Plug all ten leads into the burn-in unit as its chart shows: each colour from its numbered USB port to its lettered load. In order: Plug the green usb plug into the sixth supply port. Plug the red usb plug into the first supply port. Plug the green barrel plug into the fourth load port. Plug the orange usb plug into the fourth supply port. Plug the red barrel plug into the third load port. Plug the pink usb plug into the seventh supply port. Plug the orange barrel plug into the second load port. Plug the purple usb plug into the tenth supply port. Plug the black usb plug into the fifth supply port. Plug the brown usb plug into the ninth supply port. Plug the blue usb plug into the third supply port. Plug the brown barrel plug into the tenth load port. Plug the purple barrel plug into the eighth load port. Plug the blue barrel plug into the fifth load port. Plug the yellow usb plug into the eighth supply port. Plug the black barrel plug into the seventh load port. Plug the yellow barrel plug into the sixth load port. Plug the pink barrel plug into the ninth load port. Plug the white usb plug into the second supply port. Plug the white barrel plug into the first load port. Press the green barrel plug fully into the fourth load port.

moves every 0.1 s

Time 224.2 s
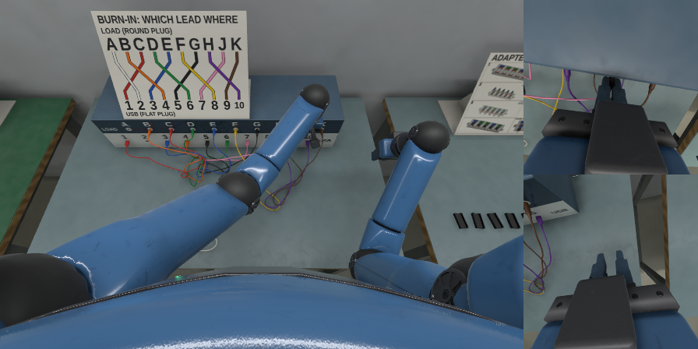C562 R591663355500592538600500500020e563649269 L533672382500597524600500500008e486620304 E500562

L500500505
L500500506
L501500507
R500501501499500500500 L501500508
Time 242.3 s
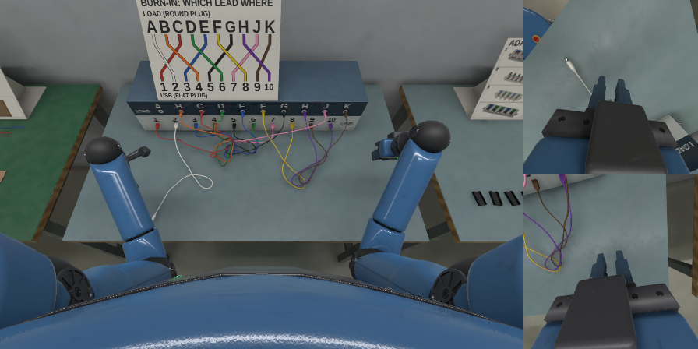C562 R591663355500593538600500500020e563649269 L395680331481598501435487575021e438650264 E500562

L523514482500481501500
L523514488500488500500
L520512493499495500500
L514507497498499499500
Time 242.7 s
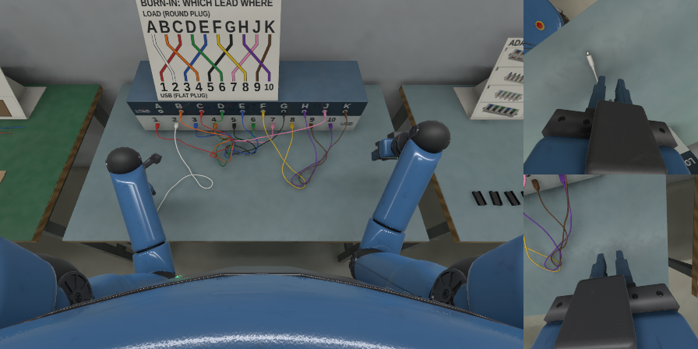C562 R591663355500593538600500500020e563649270 L405686326480598497425487564021e442651256 E500562

L507503499
L502501500
L500500500500500500500
hold
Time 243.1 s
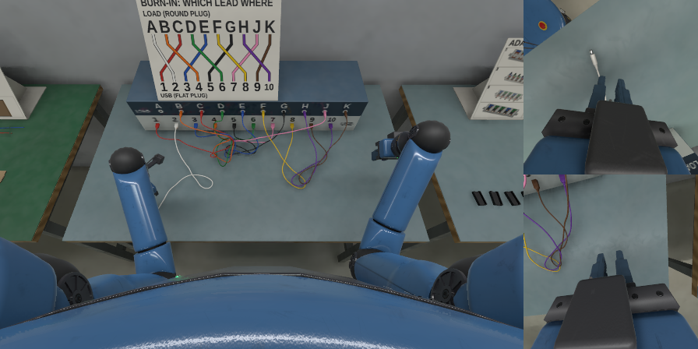C562 R591663355500593538600500500020e563649269 L406686326481598496424488564021e443651256 E500562

L501500497501497500500
L502500490503489499500
L502499485505482499500
L503499483505479498500
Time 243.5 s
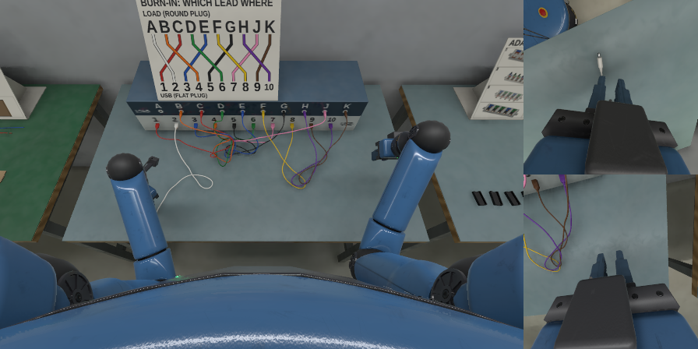C562 R591663355500593538600500500020e563649269 L407686321483598498413486548021e444652252 E500562

L503500484505479498500
L503500485504481498500
L503500489503486499500
L501500494501493500500
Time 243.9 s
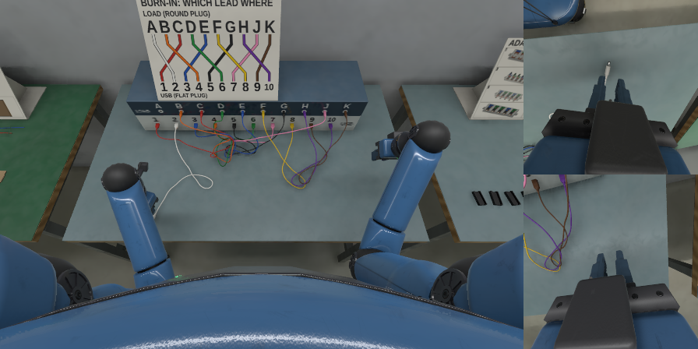C562 R591663355500593538600500500020e563649270 L408686316485599499404486525021e446652246 E500562

hold
hold
hold
L500507501497501497500
L501514501493502495500
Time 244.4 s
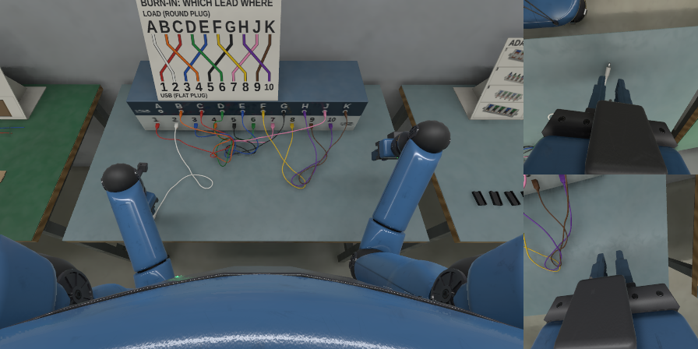C562 R591663355500593538600500500020e563649270 L408687316487599497404488524021e446652247 E500562

L501517501491502494500
L501518502491502494500
L500516502493502495500
L500514501
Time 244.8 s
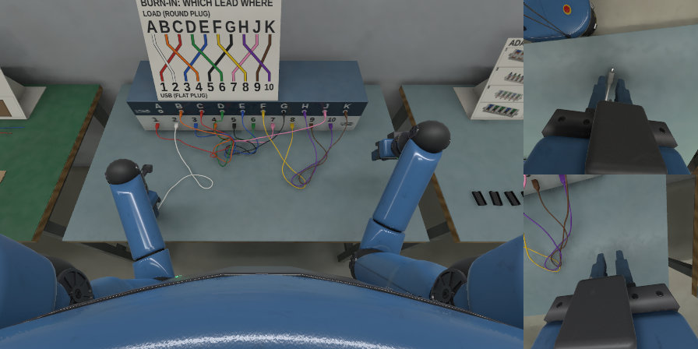C562 R591663355500593538600500500020e563649269 L408695316495599485404499528021e443652253 E500562

L501511500499500499500
L501509499
L500507500
L500506500
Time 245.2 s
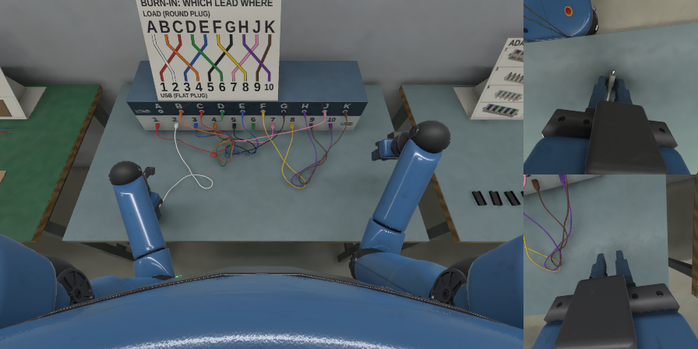C562 R591663355500593538600500500020e563649270 L408699317496599484404501528021e443652254 E500562

hold
hold
L500501499500501500479
hold
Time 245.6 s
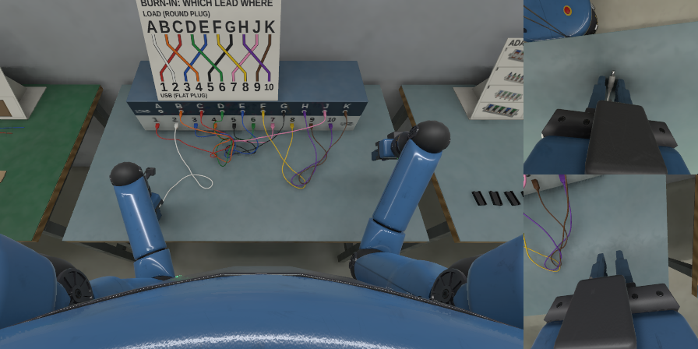C562 R591663355500593538600500500020e563649269 L408700317496599484404500529021e443652253 E500562

hold
hold
hold
hold
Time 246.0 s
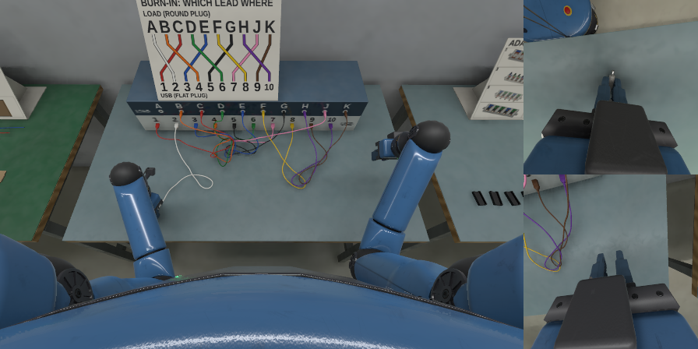C562 R591663355500593538600500500020e563649269 L408700317496599484404501529009e443652254 E500562

hold
hold
hold
hold
L500490503504500502500
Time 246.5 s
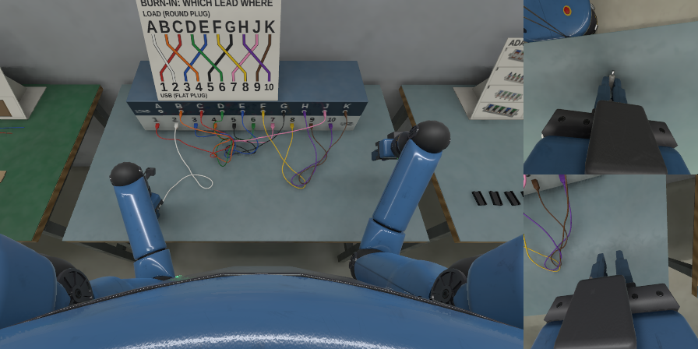C562 R591663355500593538600500500020e563649269 L408700317495599484404500529008e443652253 E500562

L500478507508502503500
L499470515509509503500
L499470521508518502500
L499474524506524501500
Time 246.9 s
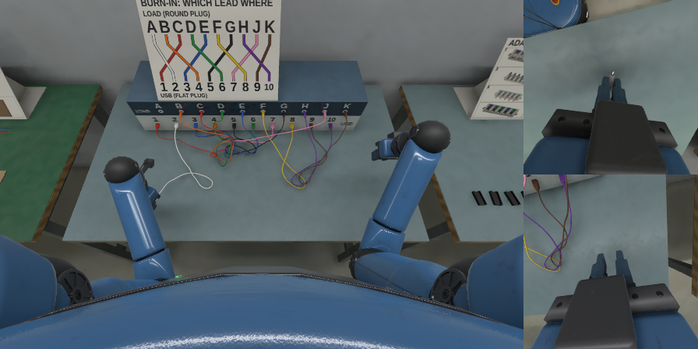C562 R591663355500593538600500500020e563649270 L408689323490600498410492542008e443652253 E500562

L499480524504528500500
L499483524503530501500
L499484525503530501500
L499485525502530502500
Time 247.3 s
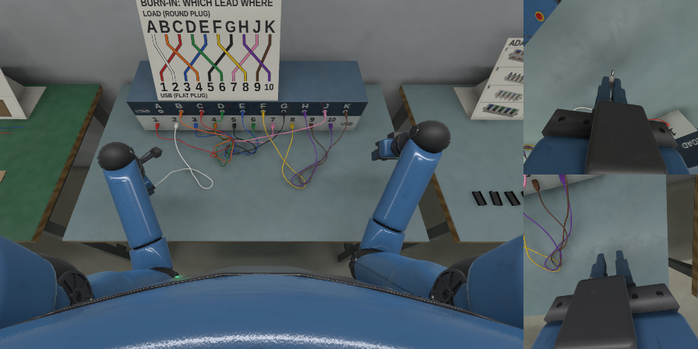C562 R591663355500593538600500500020e563649269 L407681333490599507436488576008e441651260 E500562

L499487525501530502500
L500488525501530502500
L499488526501530502500
L499489527500530503500
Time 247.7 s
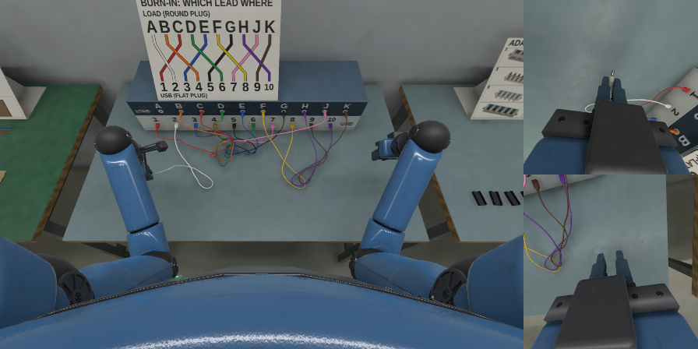C562 R591663355500593538600500500020e563649269 L407675345492599513478486596008e438649269 E500562

L499490527500530503500
L500491527499530502500
L500491527498530502500
L499492528498530502500
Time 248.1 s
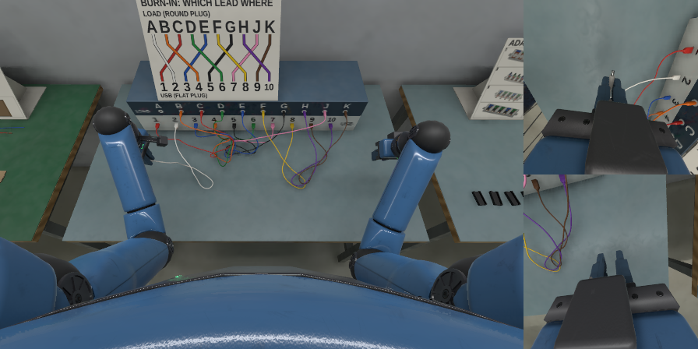C562 R591663355500593538600500500020e563649269 L407671357494599514523488596008e435645280 E500562

L499493528498530502500
L499494528498530502500
L499495528498530502500
L500496528499530502500
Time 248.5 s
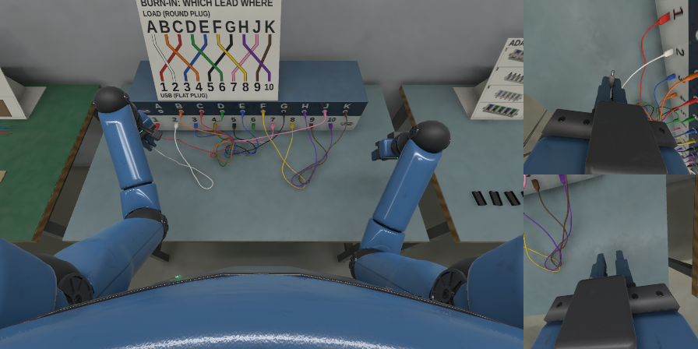C562 R591663355500593538600500500020e563649269 L406669369498599512564492576008e431639291 E500562

L500496528500530502500
L499497528502530503500
L499499528503530503500
L499501528504529504500
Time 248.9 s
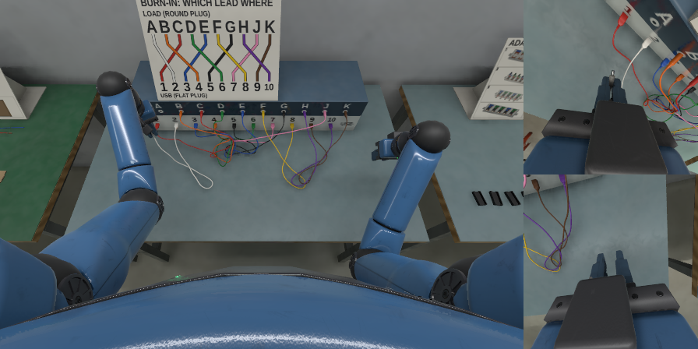C562 R591663355500593538600500500020e563649269 L406668382500599514592494539008e429633300 E500562

L500502529504528504500
L500505530503524504500
L500507531503519504500
L500509526502511502500
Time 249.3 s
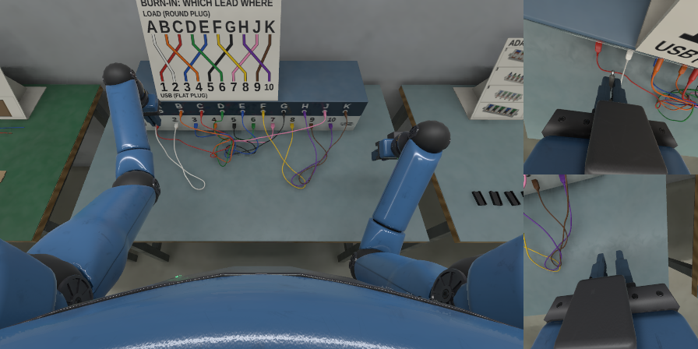C562 R591663355500593538600500500020e563649269 L406670394500598518600498506008e428626309 E500562

L500509519
L500505510501500500500
hold
hold
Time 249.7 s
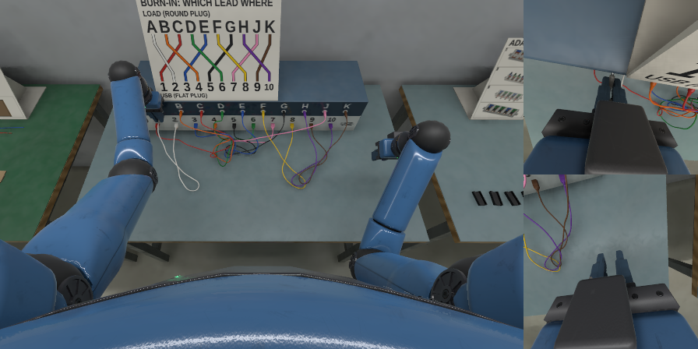C562 R591663355500593538600500500020e563649269 L406673401501598520600499500008e427622312 E500562

hold
hold
L499500501
L498500503
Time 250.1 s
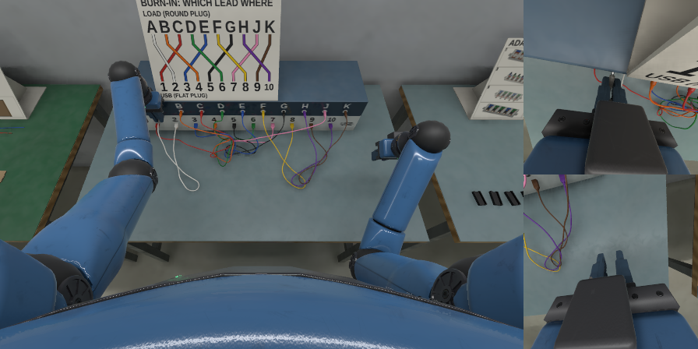C562 R591663355500593538600500500020e563649269 L406673401501598520600499500008e427622312 E500562

L498499504500500501500
L499499505
L500499505
L500500505
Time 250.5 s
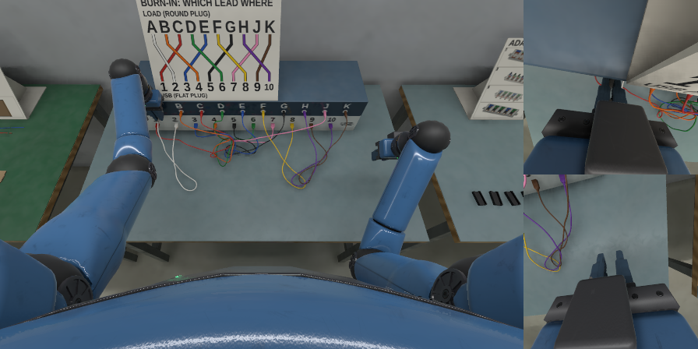C562 R591663355500593538600500500020e563649269 L405673403500598519600500500008e427620314 E500562

L500500505
L500500505
L500500507
L499500508
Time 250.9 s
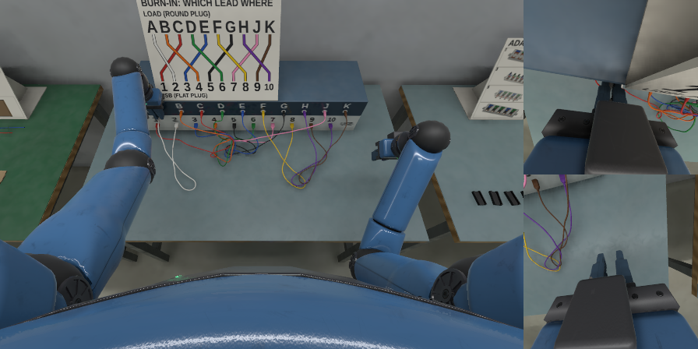C562 R591663355500593538600500500020e563649270 L405673405500598519600500500008e427618317 E500562

L499500509
L499500510
L500500507
L499500504
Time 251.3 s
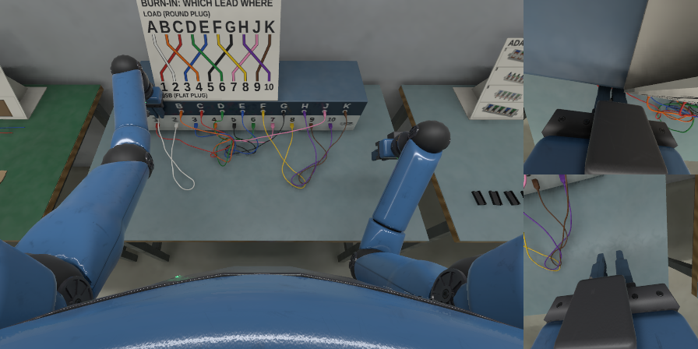C562 R591663355500593538600500500020e563649270 L405673406500598518600500500008e426615319 E500562

L499500501
L500500499
L500500497
hold
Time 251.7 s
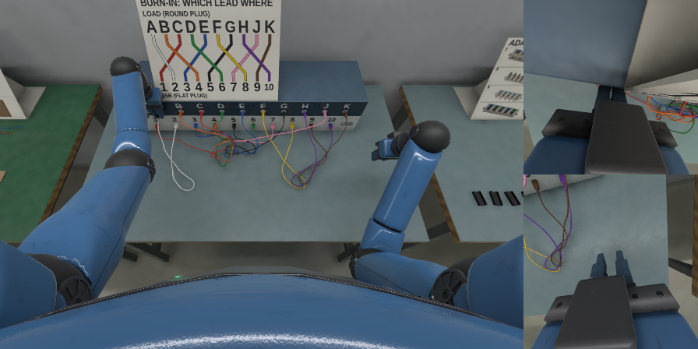C562 R591663355500593538600500500020e563649269 L405673404500598520600500500008e427618316 E500562

hold
L500500498499500500514
L500500498499500500513
hold
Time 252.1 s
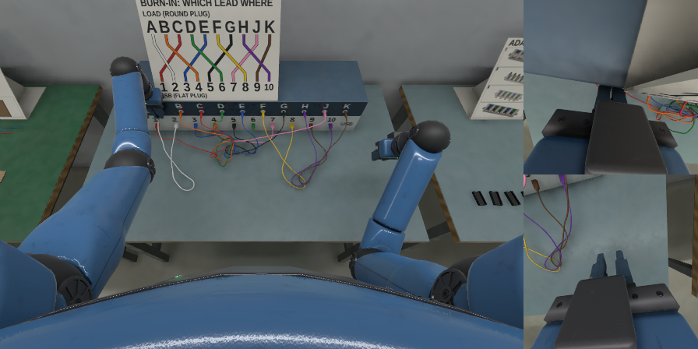C562 R591663355500593538600500500020e563649269 L405673405500598520600500500008e427618316 E500562

hold
hold
L499495496
L497487491
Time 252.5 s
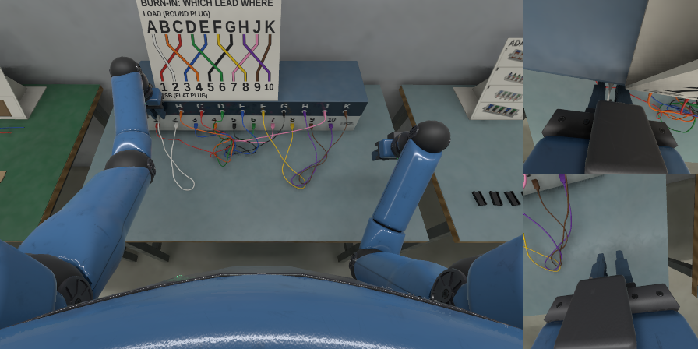C562 R591663355500593538600500500020e563649269 L405673404500598519600500500021e427619316 E500562

L494483482501500500500
L491484471
L488488462502500500500
L487491457503500500500
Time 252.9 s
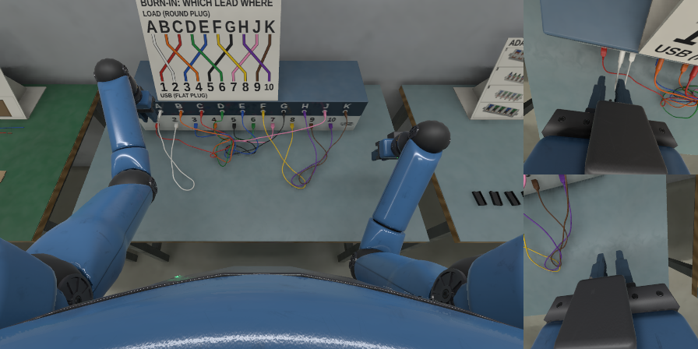C562 R591663355500593538600500500020e563649269 L402666394499598521600501500021e426628306 E500562

L486495454503500500500
L486496454503500500500
L487497454503500500500
L489499454503500500500
